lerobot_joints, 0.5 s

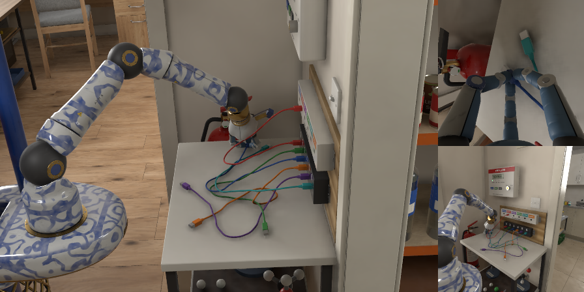R joints -50 52 -34 81 73 51 87, 572 400 891, 13 53 -84, -19 -82 -54, 8, tips 0 -8 145, 12 5 146, -13 6 146. Torso joints 514. Base. Camera 553 -1216 1763, -4 88 -48, 100 1 -6
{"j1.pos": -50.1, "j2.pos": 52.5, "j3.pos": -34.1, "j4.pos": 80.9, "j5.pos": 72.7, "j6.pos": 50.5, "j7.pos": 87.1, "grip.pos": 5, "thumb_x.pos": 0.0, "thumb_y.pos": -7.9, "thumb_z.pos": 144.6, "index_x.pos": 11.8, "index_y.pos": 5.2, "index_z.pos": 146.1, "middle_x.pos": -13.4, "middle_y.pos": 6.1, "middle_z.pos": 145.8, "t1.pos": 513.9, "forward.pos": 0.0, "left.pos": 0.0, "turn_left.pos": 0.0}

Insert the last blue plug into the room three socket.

{"j1.pos": -50.6, "j2.pos": 50.9, "j3.pos": -35.0, "j4.pos": 80.5, "j5.pos": 70.9, "j6.pos": 51.7, "j7.pos": 89.2, "grip.pos": 0, "thumb_x.pos": 0.0, "thumb_y.pos": -5.1, "thumb_z.pos": 143.2, "index_x.pos": -1.2, "index_y.pos": 2.2, "index_z.pos": 140.1, "middle_x.pos": -1.4, "middle_y.pos": 3.3, "middle_z.pos": 139.9, "t1.pos": 513.9, "forward.pos": 0.0, "left.pos": 0.0, "turn_left.pos": 0.0}
